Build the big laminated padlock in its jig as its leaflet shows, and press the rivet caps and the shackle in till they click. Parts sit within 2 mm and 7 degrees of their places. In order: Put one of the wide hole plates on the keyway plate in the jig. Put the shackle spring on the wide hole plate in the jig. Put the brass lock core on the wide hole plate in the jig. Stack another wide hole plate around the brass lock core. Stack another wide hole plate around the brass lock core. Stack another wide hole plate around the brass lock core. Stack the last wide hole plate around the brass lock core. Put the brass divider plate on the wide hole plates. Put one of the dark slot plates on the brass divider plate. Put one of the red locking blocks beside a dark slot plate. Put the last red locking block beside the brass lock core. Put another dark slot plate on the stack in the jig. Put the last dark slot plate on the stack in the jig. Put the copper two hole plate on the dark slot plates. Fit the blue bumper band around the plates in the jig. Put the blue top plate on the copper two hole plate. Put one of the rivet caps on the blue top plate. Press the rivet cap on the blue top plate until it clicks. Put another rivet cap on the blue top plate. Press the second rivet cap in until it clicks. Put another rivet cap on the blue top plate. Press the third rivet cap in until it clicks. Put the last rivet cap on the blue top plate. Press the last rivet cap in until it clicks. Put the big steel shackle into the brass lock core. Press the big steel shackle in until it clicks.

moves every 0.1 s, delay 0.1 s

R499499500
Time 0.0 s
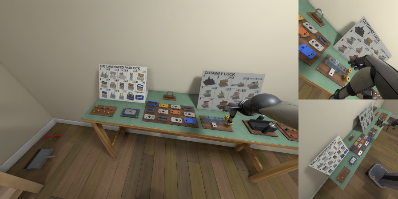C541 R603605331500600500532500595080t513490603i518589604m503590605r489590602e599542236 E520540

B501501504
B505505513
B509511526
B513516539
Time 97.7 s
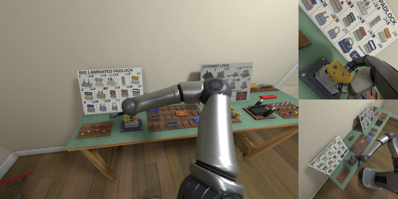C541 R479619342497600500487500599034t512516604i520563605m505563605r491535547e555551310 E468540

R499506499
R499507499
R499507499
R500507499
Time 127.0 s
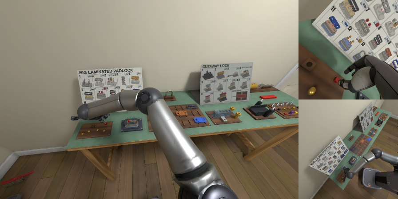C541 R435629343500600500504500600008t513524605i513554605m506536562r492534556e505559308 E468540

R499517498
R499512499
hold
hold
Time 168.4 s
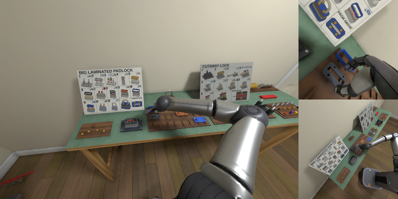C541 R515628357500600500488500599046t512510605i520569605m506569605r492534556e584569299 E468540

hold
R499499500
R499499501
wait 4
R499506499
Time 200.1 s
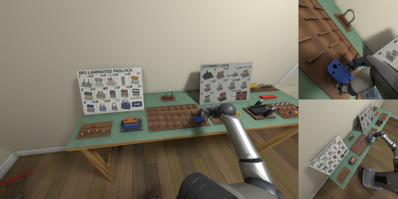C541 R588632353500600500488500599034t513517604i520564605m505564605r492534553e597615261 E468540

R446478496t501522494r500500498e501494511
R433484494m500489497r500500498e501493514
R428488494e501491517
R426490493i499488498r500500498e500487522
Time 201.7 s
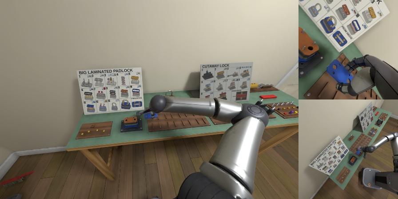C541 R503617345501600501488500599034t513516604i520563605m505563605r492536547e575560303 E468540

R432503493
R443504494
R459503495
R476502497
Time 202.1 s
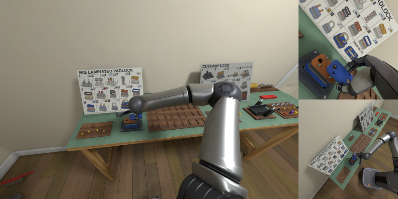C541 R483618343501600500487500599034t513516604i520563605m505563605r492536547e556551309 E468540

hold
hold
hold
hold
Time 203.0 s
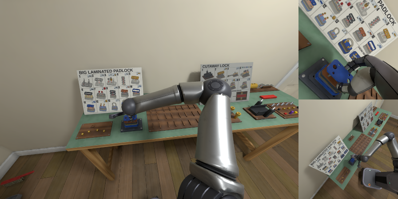C541 R478619342496600501487498599034t513516604i520563605m505563605r492536547e556552310 E468540

R499506499
R499507499
R500506499
R500507499
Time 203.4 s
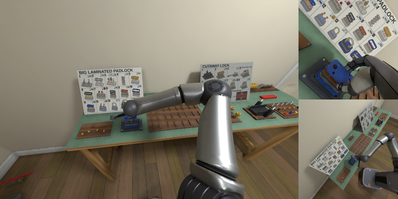C541 R478621342495600501488498599034t513516604i520563605m505563605r492536547e555553310 E468540

R500506499
R499505499
hold
R500501499
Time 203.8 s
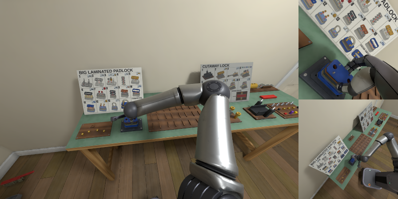C541 R478623342495600501488498599034t512516604i520563605m505563605r492536547e555553311 E468540

R500500499
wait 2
Rt500512498i500494499m500494499
Rt500499500i500499500m500499500
Rt500498500i500502500m500501500
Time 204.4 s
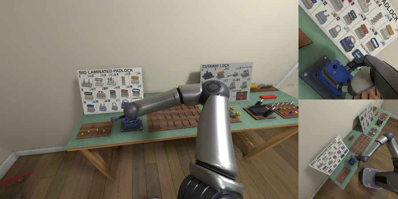C541 R478623342495600501488498599035t512516604i520563605m505564605r492536547e555553311 E468540

Rt500498500i500503500m500503500
Rt500497500i500504500m500504500
Rt500495500i500505500m500506500r500499502
Ri500503500m500503500r500499504
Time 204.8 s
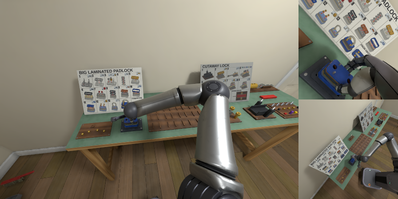C541 R479624342495600501488498599043t512511605i520567605m505568605r492536547e555553311 E468540

Rt500498500i500502500r500499504
Rr500499505
Rr500499505
hold
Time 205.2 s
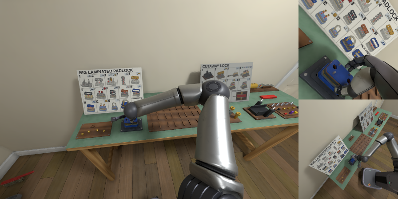C541 R479624342495600501488498599047t512509604i520569605m505569605r492534553e555553311 E468540

hold
R498495499t500509500i500492500m500492500
R494486498t500512500i500488500m500488500
R483482495500499499500t500512500i500488500m500488500
R467485490500497499500t501502499i500499499m500500499e472490502
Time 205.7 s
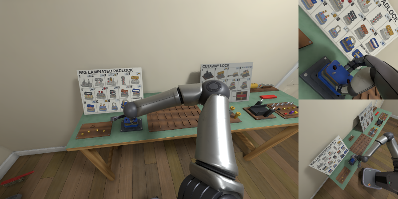C541 R478621341495600501488498599032t512516605i520561606m505562605r492534555e554552310 E468540

R453493486500494498500t501508498i500496499m500496499r500500499e458492505
R444503483500492498500t501509498i499495499m500496499r500500498e448496506
R441511482500491498500t500502500i500496500m500496500r500500501e443500505
R440516482500491498500i500500501m500499501r500500501e441505503
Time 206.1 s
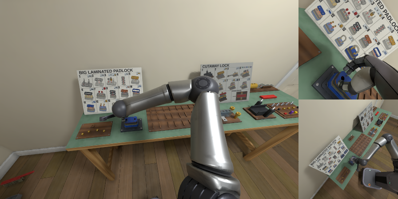C541 R464620337497600501482498598018t513525603i520555605m505556604r492534554e539550312 E468540

R441519482500491498500t500504500i500498500m500497500r500500501e442510501
R444521482499492498500t500500501i500499501m500499501
R450519484499493499500t500505499i500496499m500497499
R459516487t500498501i500501500m500501500
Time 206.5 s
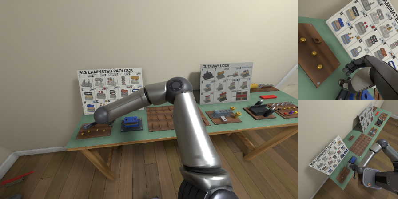C541 R446626332500600500473500596016t513526604i520554605m505554605r492534555e521553311 E468540

R472510491500497500500i500501500
R484506494
hold
hold
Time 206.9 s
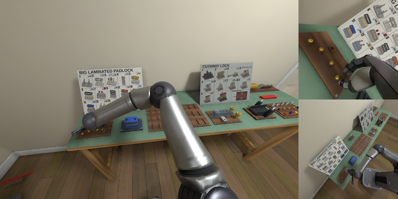C541 R437629329500600500470500595018t513524605i520555605m505555605r492534555e514555310 E468540

hold
hold
R500505499
R500511499
R500516499
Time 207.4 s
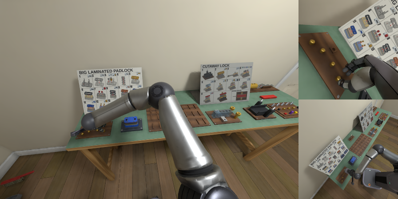C541 R437630329500600500469500595018t513524605i520555605m505555605r492534555e514556310 E468540

R500516499
R500512499
hold
hold
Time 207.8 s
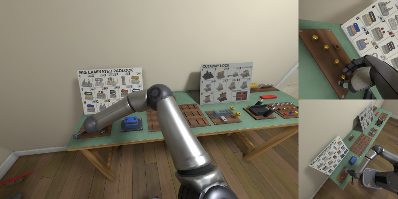C541 R437635329500600500469500595018t513524605i520555605m505555605r492534555e513557310 E468540

hold
Rt500505500i500495500m500497501
Rt500506500m500496501
Ri500494500m500495500
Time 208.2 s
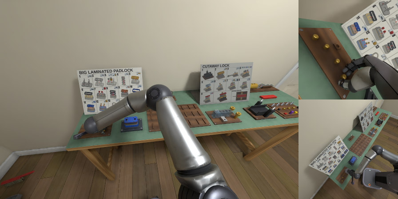C541 R437635329500600500469500595013t513526605i520552606m505553606r492534555e513557311 E468540

Rt500506500i500494500m500494500
Rt500505500i500494500m500494500
Rt500501500i500494500m500497500
Rt500505498i500498499m500498499
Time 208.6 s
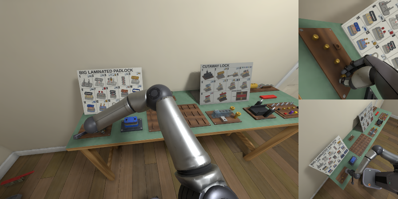C541 R437635329500600500469500595006t513529606i520547606m505549606r492534555e513557311 E468540

Rt500509497i499497498m500497498r500500499
Rt501512496i499497498m500496498r500500497
Ri499496498
R500498499m499495498
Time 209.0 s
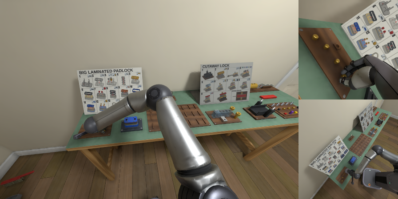C541 R437635329500600500469500595005t513530605i520547606m506549606r492534553e513557311 E468540

R500490499i499495498r500500498e503498500
R501478499e506492499
R507466502501502500500e515486499
R517458506501504500500r500500498
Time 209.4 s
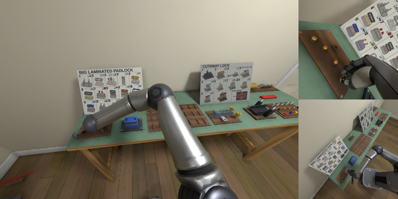C541 R438630329500600500470500595004t513531604i520546605m505549606r492534551e515555310 E468540

R530459512501506500500
R542465516500508500500
R551474520500509500500m500494497r500501498e548487502
R556483522500509500500e551493502
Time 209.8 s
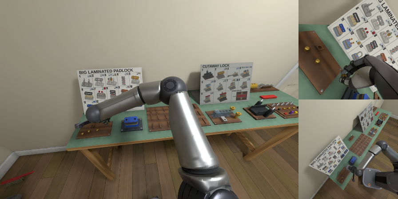C541 R449619334500600501477499597004t513531604i520546605m505549606r492534549e526549311 E468540

R556491522500508500500e551499502
R554497521500507500500e548503501
R546500517500506500500t500509497r500501499
R536502513
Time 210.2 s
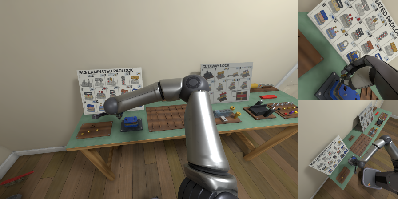C541 R466617342499600501485499599004t513531604i520546605m505548605r492535548e542549311 E468540

R522501508
hold
hold
hold
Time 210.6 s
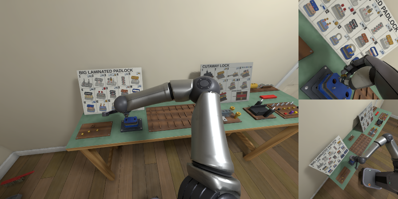C541 R471618344499600501487499599004t513531604i520546605m505548605r492536547e547550311 E468540

hold
R499500499500500499500
R498500498
R498501498
R498503498
R499504499
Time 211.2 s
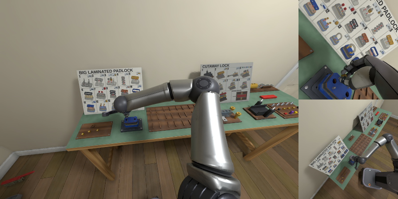C541 R471618344500600501487499599004t513531604i520546605m505548605r492536547e546550311 E468540

R500506499
R499506499
R499506499
R499505499
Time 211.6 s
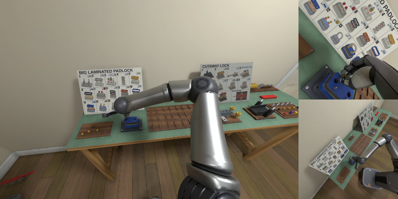C541 R471620344500600501487499599004t513531604i520546605m505548605r492536547e545551311 E468540

hold
hold
hold
hold
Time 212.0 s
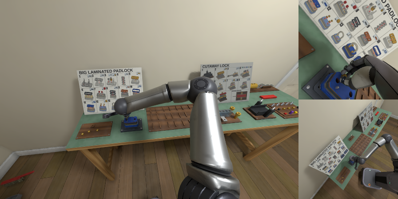C541 R471621344500600501487499599003t513531604i520546605m504548605r492536547e545551312 E468540

hold
Rt500505499i499498499m500497499
Rt500501500i500500501m500499500
Rt500498500i500502500m500502500
Rt500497500i500503500m500503500
